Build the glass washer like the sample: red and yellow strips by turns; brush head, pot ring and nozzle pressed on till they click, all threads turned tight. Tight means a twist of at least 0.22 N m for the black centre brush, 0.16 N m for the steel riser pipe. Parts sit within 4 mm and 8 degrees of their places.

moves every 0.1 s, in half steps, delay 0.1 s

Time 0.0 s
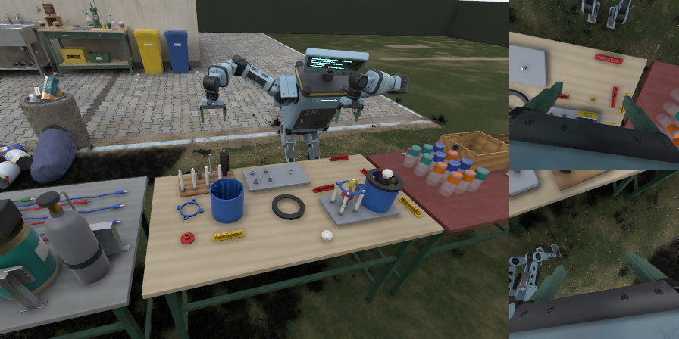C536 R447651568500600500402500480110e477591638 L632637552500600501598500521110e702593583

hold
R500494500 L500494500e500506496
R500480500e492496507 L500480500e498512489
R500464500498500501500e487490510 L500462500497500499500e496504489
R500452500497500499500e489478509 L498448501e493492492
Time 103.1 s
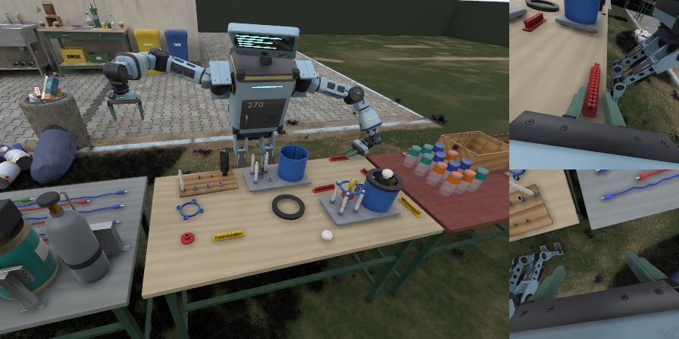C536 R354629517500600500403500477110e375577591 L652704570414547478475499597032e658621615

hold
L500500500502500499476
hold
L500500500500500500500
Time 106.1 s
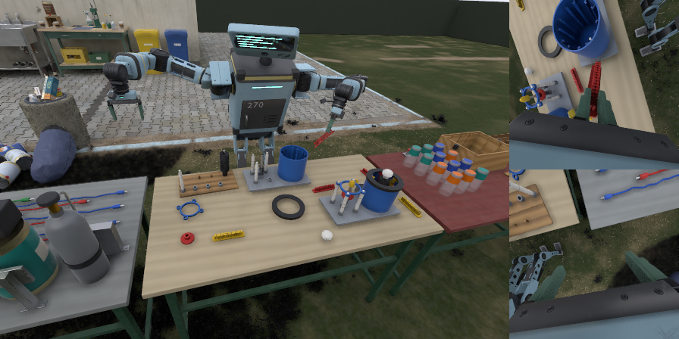C536 R354629517499600500403499477110e375577591 L601645534477593471531536588013e660603616

L418456437496522451500e448452317
L415458437497522453500e425446326
L416466438499522452500
L417470440501522451500
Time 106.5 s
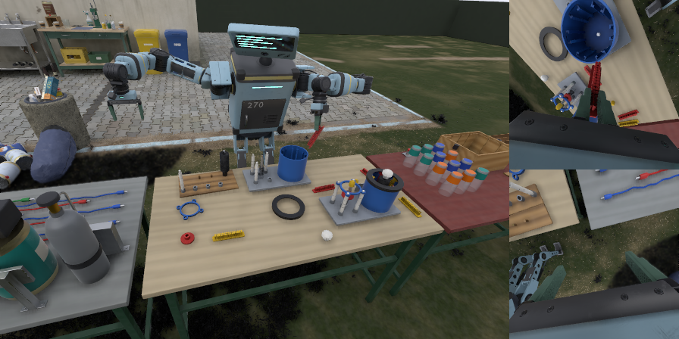C536 R354629517499600500403499477110e375577591 L583636521508595469557522580013e650594578

L425496449502518457500
L439524460504516467500e406472421
L463538473502510480500e439476457
L487538489502504492500e473492482
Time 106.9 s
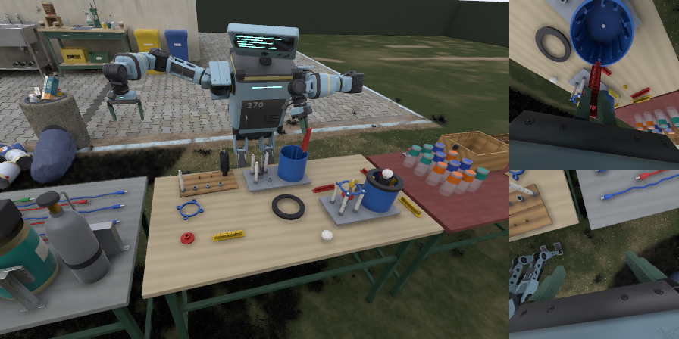C536 R353629517500600500403500477110e375577591 L568637510531589468570501571013e626585553

L496526498
L500510500
hold
hold
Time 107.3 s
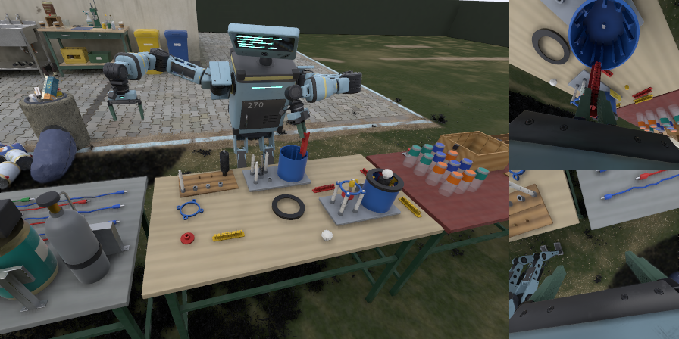C536 R354629517500600500403500477110e376577591 L567642510533589468571499571013e623584550

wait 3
L501502497499500498500
L501504495
L501504495
L502506496
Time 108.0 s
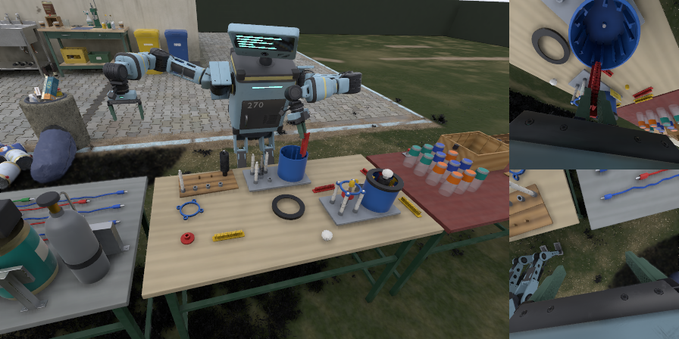C536 R354629517500600500403500477110e376577591 L567642509533589468571499571013e622584550

L501508497
L500510500
L500510500500502500500
L500512500
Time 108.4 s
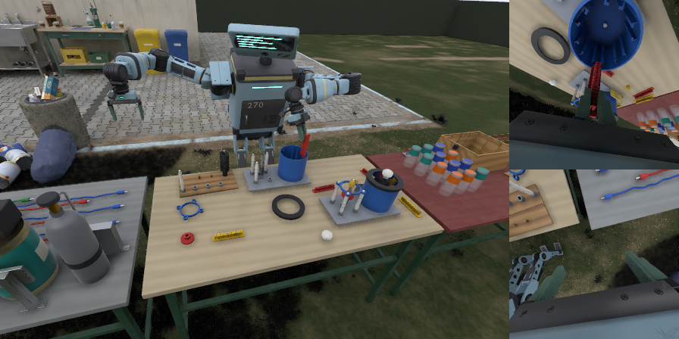C536 R354629517500600500403500477110e376577591 L568644509533589468571499571013e622585550

L500512500
L500510500
L500510500
L500510500
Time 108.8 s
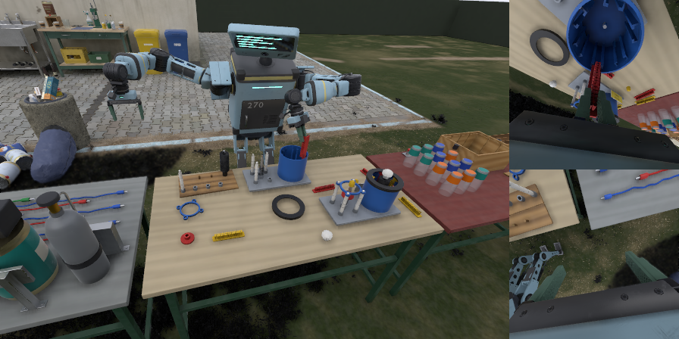C536 R354629517500600500403500477110e376577591 L568646509533589468571499570013e623587550

L500510500
L500510500
hold
hold
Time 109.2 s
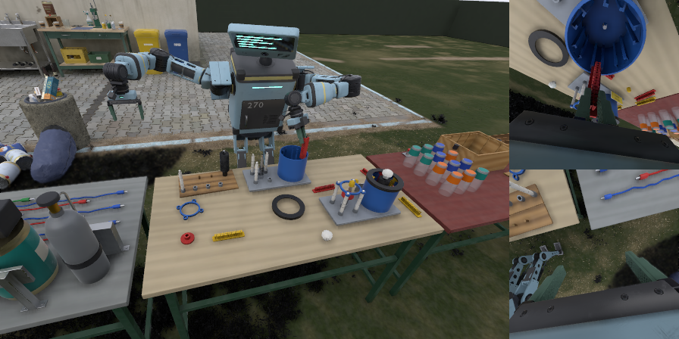C536 R354629517500600500403500477110e376577591 L568649509533589467571499570013e623588549

hold
L498528501
L498560501
L500582500
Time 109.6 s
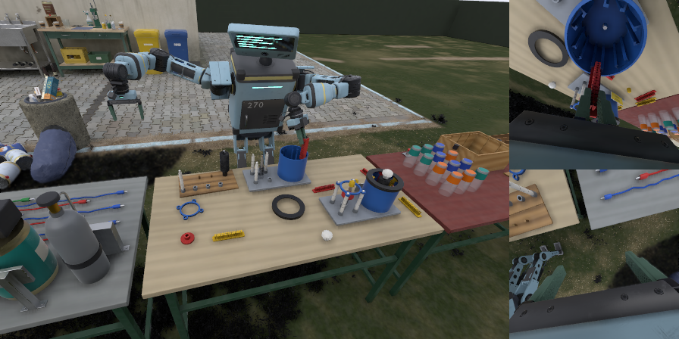C536 R354629517500600500403500477110e376577591 L568651509533589467571499570013e622589549

L500590500
L500582500
L500568500
L498550501
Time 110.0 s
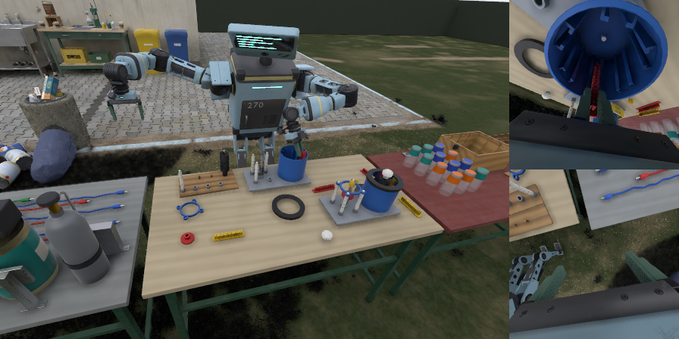C536 R354629517500600500403500477110e376577591 L568670509533589468571499570013e621600547

L498536501
L500518500
hold
L500498500
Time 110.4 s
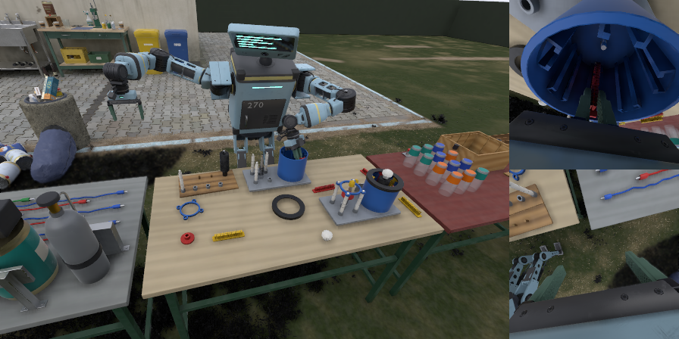C536 R354629517500600500403500477110e376577591 L567678509533589467571499570013e620605546

hold
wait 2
R500500500500500500460 L500500500500500500510
R500500500500500500460
R500500500500500500460
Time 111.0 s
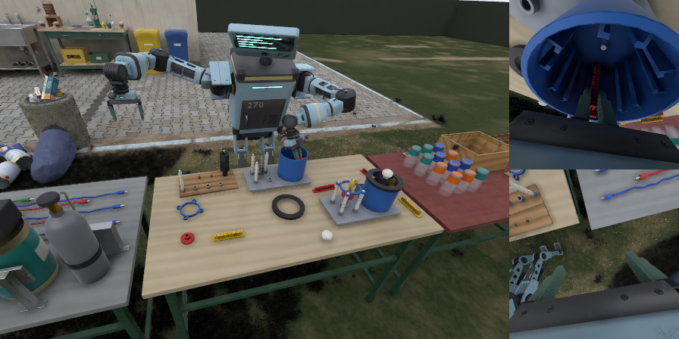C536 R354629517500600500403500477106e376577591 L567678509533589467571499570020e620605546

R500500500500500500460
R500500500500500500460
R500500500500500500471
hold
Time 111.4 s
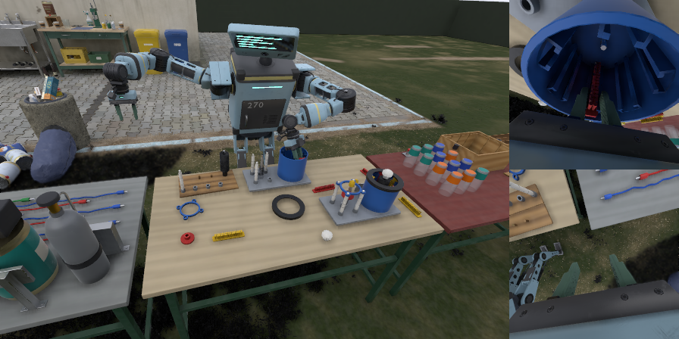C536 R354629517500600500403500477048e376577591 L567678509533589467571499570023e620605546

hold
L500484500
L500458500
L508442505501500502500e513460511
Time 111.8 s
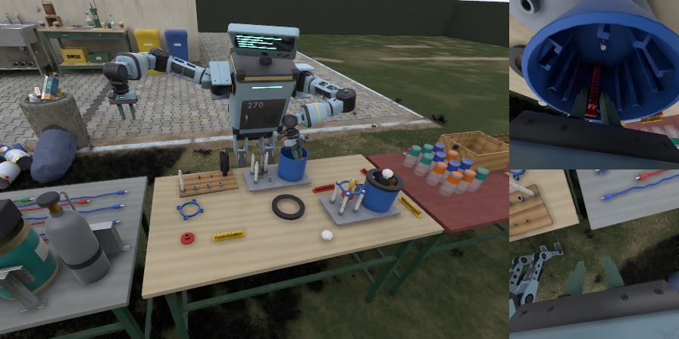C536 R354629517500600500403500477034e376577591 L567676509533589467571499570023e621604546

L519438512503500505500
L542440524508500509500
L569446538515500514500
L586452546520500518500
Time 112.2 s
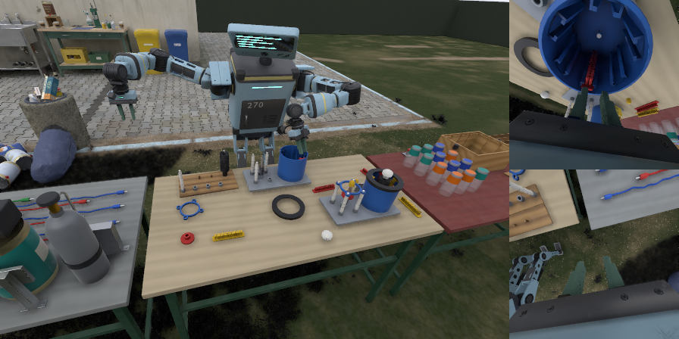C536 R353629517500600500403500477034e376577591 L572663511530591470571500570023e628596552

L594456551521500520500
L595460553521500520500
L595462553520500521500
L590466549520498521500e549498604
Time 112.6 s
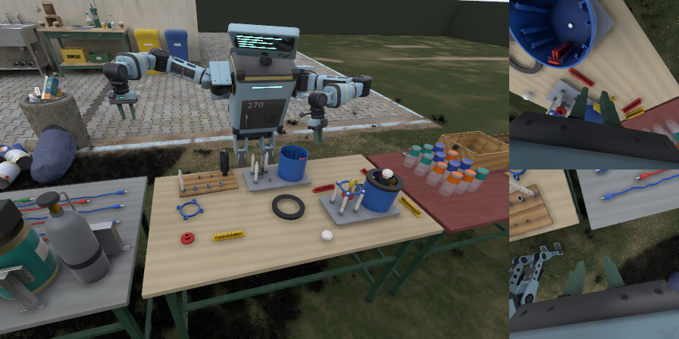C536 R354629517500600500403500477034e376577591 L592653522516598485572499570023e647593574

L579470541518500517500
L563476535514500512500
L546484526512500509500
L527488514508500505500
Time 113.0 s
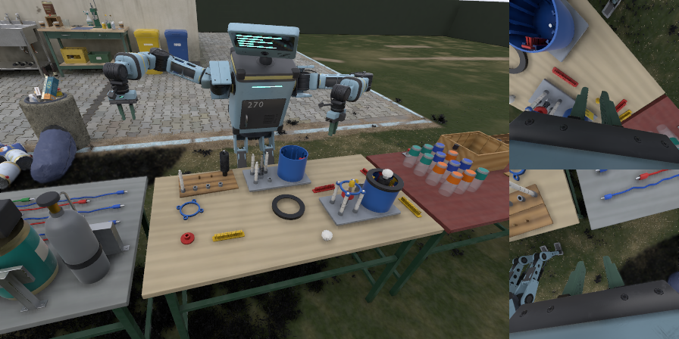C536 R354629517500600500403500477034e375577591 L610646531502600498571500570023e656594594

L510494505
hold
hold
hold
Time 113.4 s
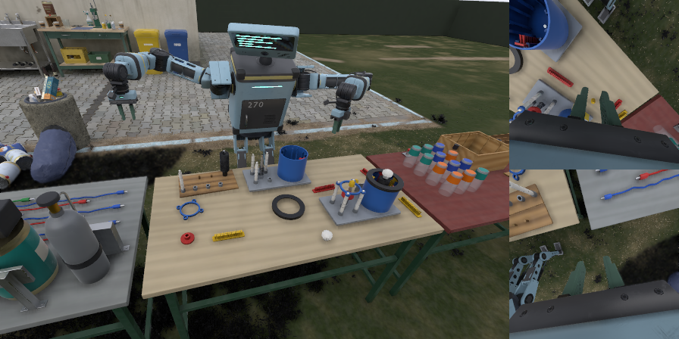C536 R354629517500600500403500477034e375577591 L613645533500600501571500570023e657594597

hold
R504504495500498500500
R511510487497494499500
R521516476495490499500
R529522466492486498500
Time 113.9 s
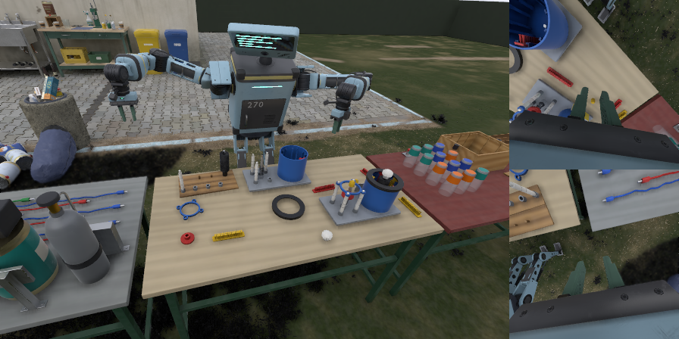C536 R355631515500600498403500474034e375577590 L613645533500600501571499570023e657594597

R540528457488482496500
R551532448485478495500
R564532440484474496500
R576534433481472495500e493536476
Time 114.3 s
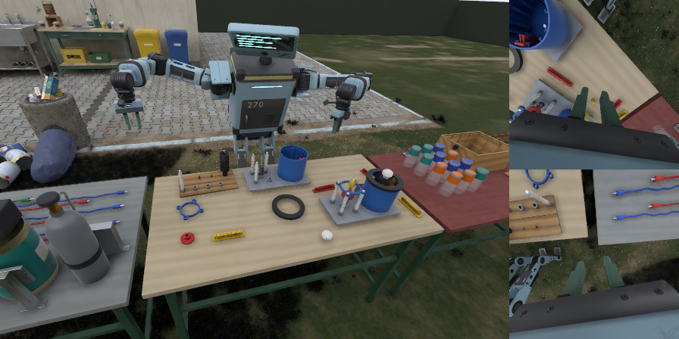C536 R365637505504599489408499460034e374581587 L613645533500600501571499570023e657594596

R579530429476470496500e493538474
R572522426471472499500e495532477
R555512425465476505500e497528479
R536502420462480511500e498526480
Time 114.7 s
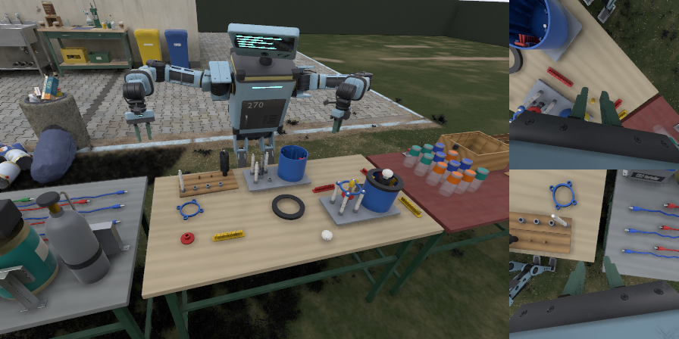C536 R381643488509596472419490442034e373589581 L613645533500600501571499570023e657595596

R517490415458484516500e499522482
R507478411455484518500e499524482
R509466410450482521500e500522484
R521454410446480523500e501516483
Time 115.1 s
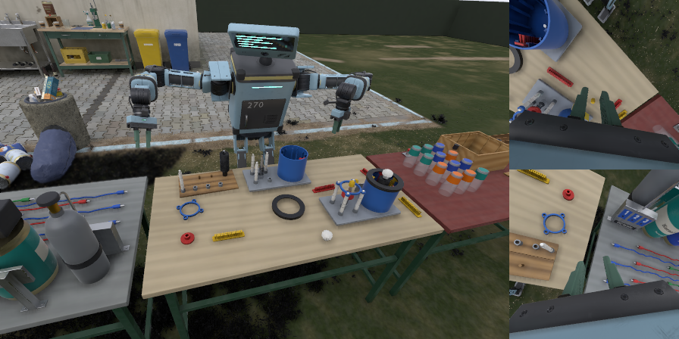C536 R384640469503583444431461439034e372594577 L613644533500600501571499570023e657595596

R532444413444478524500e502518480
R544428418444474524500e501522478
R555418425443470525500e503518477
R558412437441468526500e504512479
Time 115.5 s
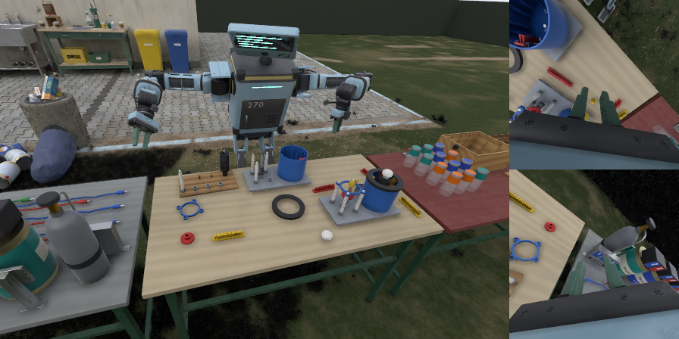C536 R392626450504553415452427452034e372599572 L613644533500600501571500570023e657594596

R560414452442468528500e503512482
R564406466443468530500e501512483
R570408481444466531500
R580416494445462533500
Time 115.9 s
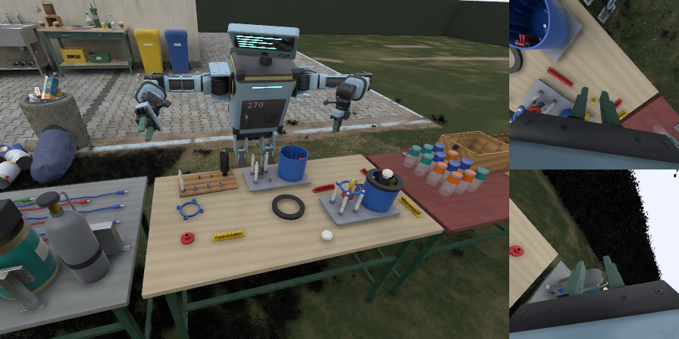C536 R406606441519516403481404481034e373602568 L613645533500600501571499570023e657595596

R589426507449460535500
R597436521448456538500
R603452536452454541500
R602468546456454543500
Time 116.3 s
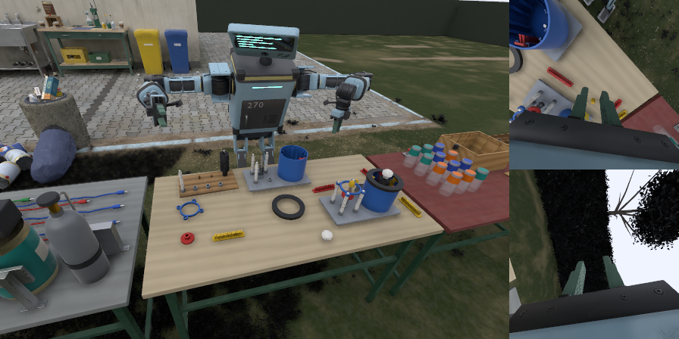C536 R427591443549489413510402517034e374603563 L613645533500600501571499570023e657595596

R603486555460452545500
R597506560463450548500
R586526565467452550500
R575542567469452554500e506498480
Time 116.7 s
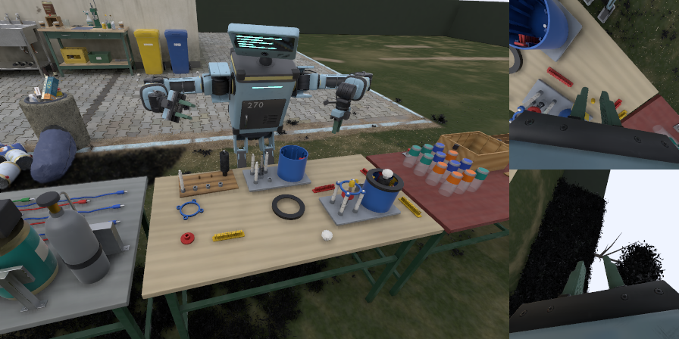C536 R449590455580491441529419551034e376604559 L613645533500600501571499570023e657595596

R560556564474454553500e506496480
R543566560477456556500e506494480
R526576554483460557500e508486481 Le502502499
R510574548485464556500e506486482
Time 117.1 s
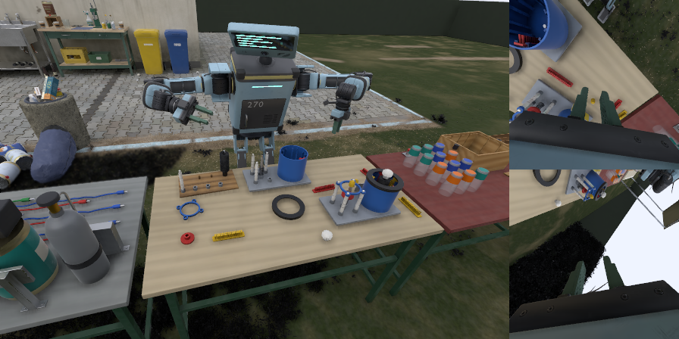C536 R461603469593520470536445576034e377603555 L613645533500600501571499570023e657594596

R493576542487466557500e506488482
R478578534490470557500e508490481
R467568527492472556500e507488484
R457562521495476554500e505486485
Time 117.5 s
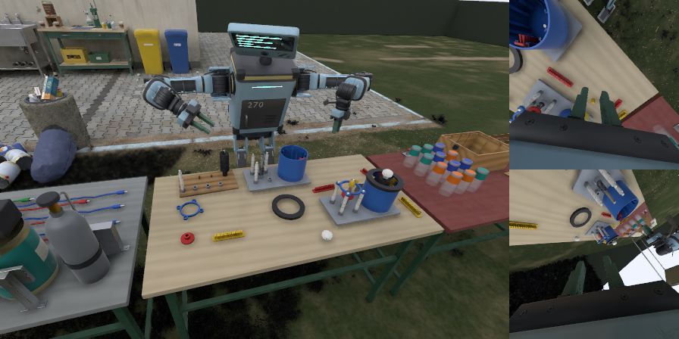C536 R458620478582557489534468588034e379600551 L613645533500600501571499570023e657595596

R448554515497482553500
R442546509497486553500 L500500500
R439536507498488550500
R438526502499490545500
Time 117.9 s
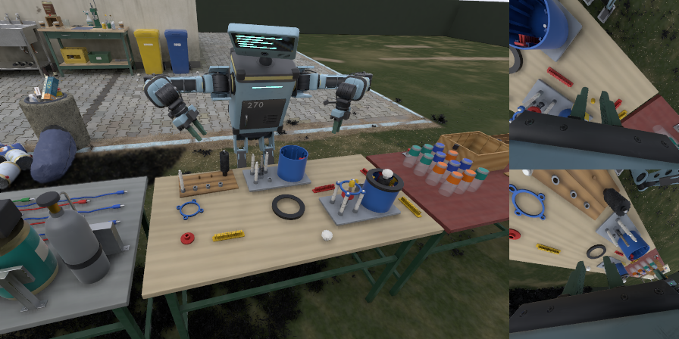C536 R447631481554584497532483593034e380598549 L613645533500600501571499570023e657595596

R440520501499492540500e504486491
R443512499499494538500e505486492
R446506500498496536500e505488492
R451504499499498533500e503492493
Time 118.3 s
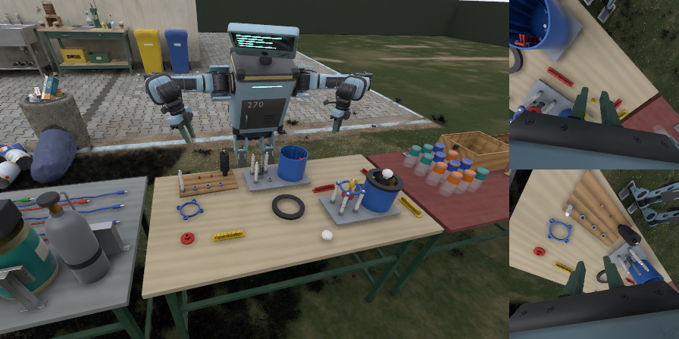C536 R434635481526597500530492595034e381595547 L613645533500600501571499570023e657595596

R458498500500500528500e503492493
R464498498502500522500e503492493
R469498500500500519500e503494498
R477496500499500514500e503496498
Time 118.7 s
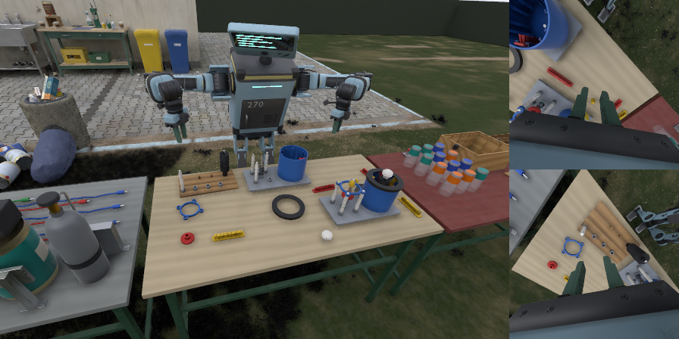C536 R424635481507600500531498595034e382594546 L613645533500600501571499570023e657595596

R484498500499502510500e503498498
R493498500e503498498
R497500499501500502500e503498501
R500500500e502498499
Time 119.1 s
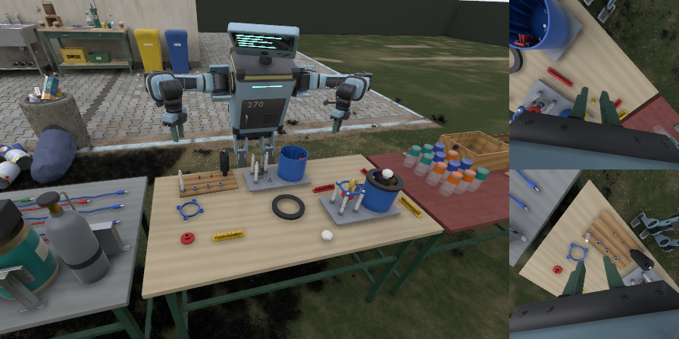C536 R422634481500600500531500595034e382593546 L613645533500600501571499570023e657595596

hold
hold
R497528488
R493558474
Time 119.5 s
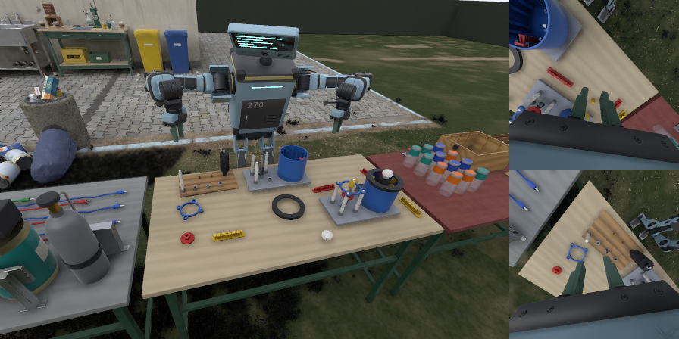C536 R422635481500600500531500595034e383593546 L613645533500600501571499570023e657595596

R490586468498500501500
R492604472
R493604481
R497590490e505512490
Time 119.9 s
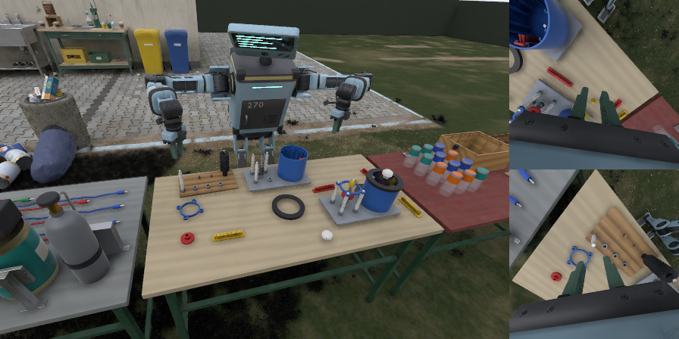C536 R420655475500600500531500595034e384596543 L613645533500600501571499570023e657595596

R499568494
R501546497
R498526501
hold
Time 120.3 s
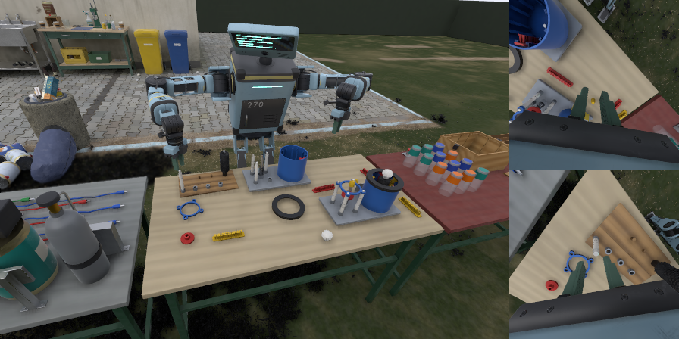C536 R419668474500600500531500595034e385599541 L613645533500600501571499570023e657595596

R500498500
hold
hold
hold
R495518508502500499500
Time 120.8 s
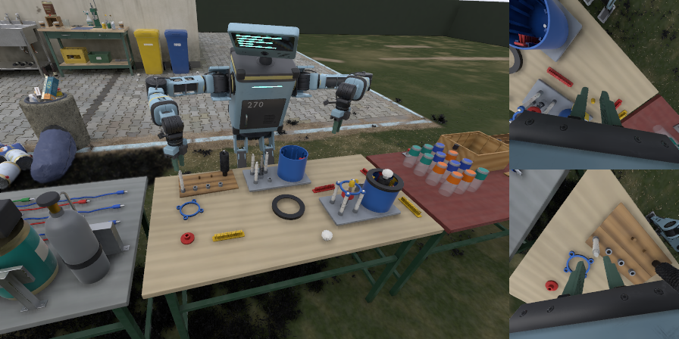C536 R419668474500600499531501595034e385599541 L613645533500600501571499570023e657595596

R492538514
R495552510502498499500
R499556503
R500548500
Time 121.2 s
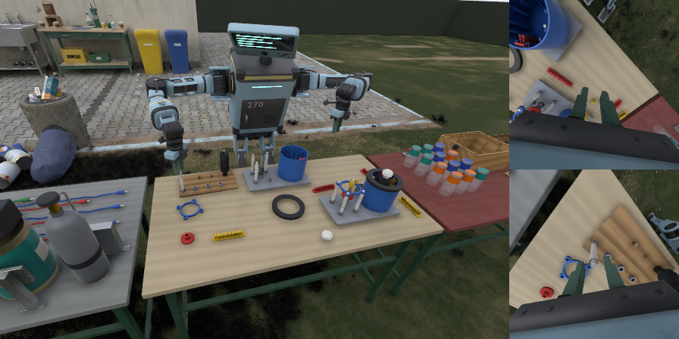C536 R418677476500600501530499595034e384601542 L613645533500600501571499570023e657595596

R500534500
R500518500
R500506500
hold
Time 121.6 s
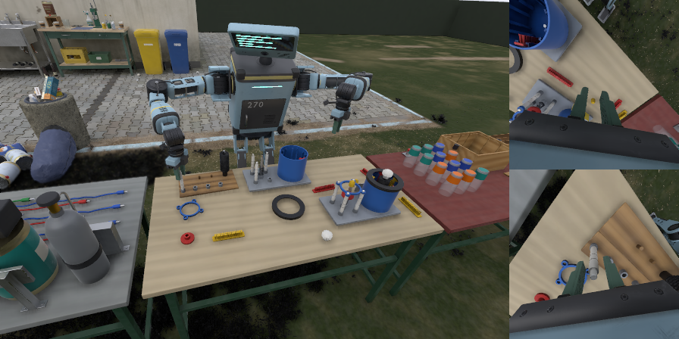C536 R418683476500600501530499595034e385603540 L613645533500600501571499570023e657595596

R500500500
R500500500500500500477
hold
hold
hold
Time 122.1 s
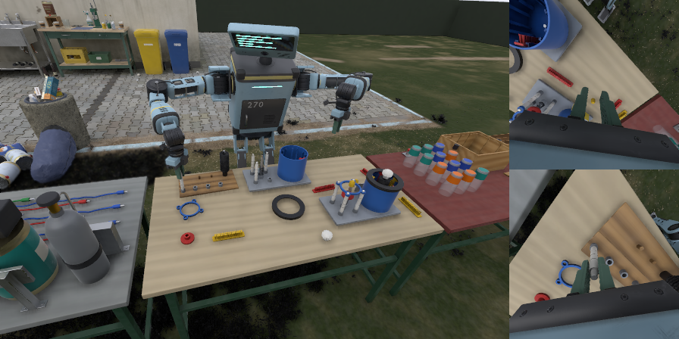C536 R418683476500600501530499595015e385603540 L613645533500600501571499570023e657595596

hold
R500500500500500500495
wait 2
R500478500
R503456501
R511442503500498500500
R527438507500492500500e500480500
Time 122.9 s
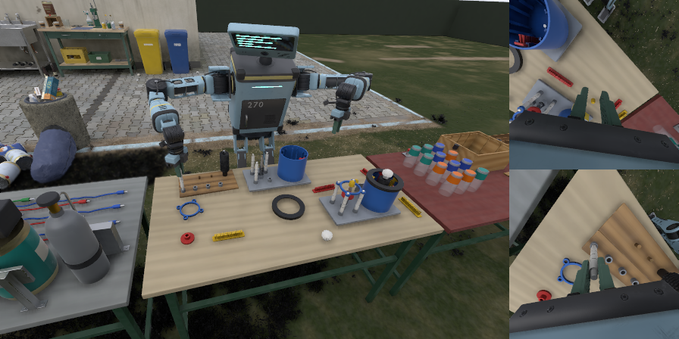C536 R418678476501600500530499595015e385602541 L613645533500600501571499570023e657595596

R560438515500484500500e506476491
R592440521501476502500e519476477 Le501496502
R606448525501472502500e529476464
R612454526500470500500e535472460
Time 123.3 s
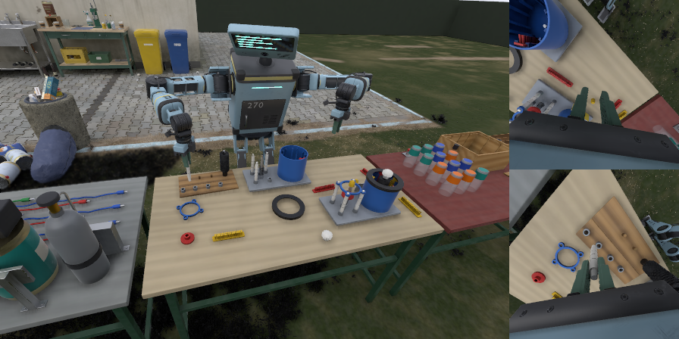C536 R431665479500600500519500598015e386597539 L613645533500600501571499570023e657595596

R612460526502468499500e541472456
R612458523501468497500e548468455
R613460528502470499500
R613460528500470500500
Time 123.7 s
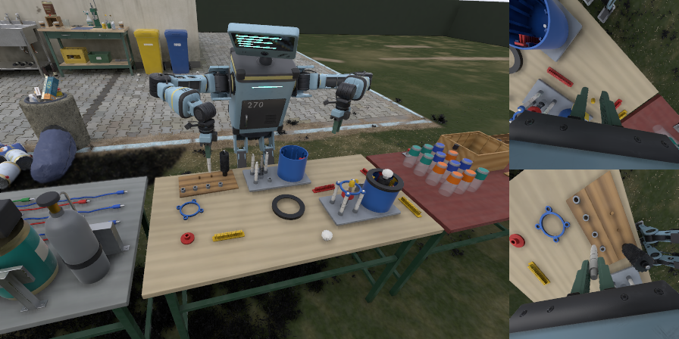C536 R455655484500600501496500600015e395591530 L613645533500600501571499570023e657594597

R612460526500470500500
R613458525501470497500e578464455
R613458525501468497500
R612460526500468500500
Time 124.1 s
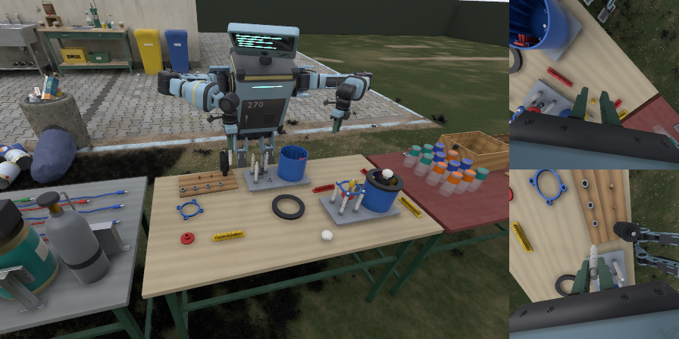C536 R480646489500600501473499596015e410584519 L613645533500600501571499570023e657594596

R613458528500470500500
R613462528500470500500e597470474
R614474527499468498500e600478480
R612492526501470497500e599492482
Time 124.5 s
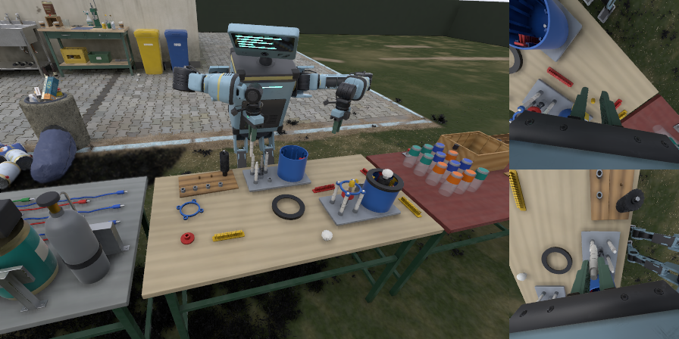C536 R505637494500600501451499587015e431577512 L613645533500600501571499570023e657594596

R595532522502474499500e588510484
R573570517499480498500e570532484
R540600508499488498500e544550483
R514612503e521556485
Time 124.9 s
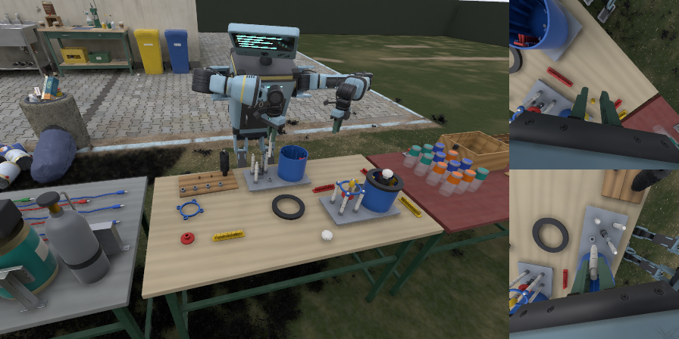C536 R527643499500600501434499575015e451579507 L614645533500600501571499570023e657594596

R503608501
R500596500
R499570498
R499548498
